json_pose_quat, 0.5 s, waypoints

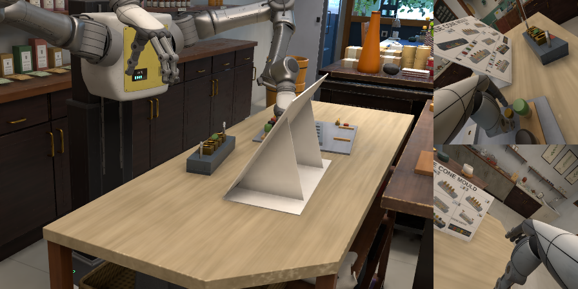R 561 -450 1144, 0 0 -100, 100 0 0, 104, tips 9 -10 133, 25 112 135, 6 113 135, -11 113 131. L 573 162 866, 0 0 -100, -60 80 1, 17, tips 15 -27 134, 16 -74 135, 6 -47 80, -11 -43 71. Base. Camera 1300 -1254 1337, -54 78 -31, 81 58 4
{"right": {"position": [0.561, -0.450, 1.144], "rotation": [0.001, -0.706, -0.709, 0.001], "gripper": 0.104, "thumb": [0.009, -0.010, 0.133], "index": [0.025, 0.112, 0.135], "middle": [0.006, 0.113, 0.135], "ring": [-0.011, 0.113, 0.131]}, "left": {"position": [0.573, 0.162, 0.866], "rotation": [0.001, 0.314, -0.950, -0.003], "gripper": 0.017, "thumb": [0.015, -0.027, 0.134], "index": [0.016, -0.074, 0.135], "middle": [0.006, -0.047, 0.080], "ring": [-0.011, -0.043, 0.071]}, "base": [0.000, 0.000, 0.000]}

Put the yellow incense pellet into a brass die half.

{"right": {"rotation": [0.000, -0.707, -0.707, 0.001], "middle": [0.007, 0.113, 0.135]}, "left": {"rotation": [0.001, 0.314, -0.949, -0.002], "gripper": 0.009, "thumb": [0.016, -0.032, 0.134], "index": [0.016, -0.069, 0.135]}, "base": [0.000, 0.000, -0.001]}
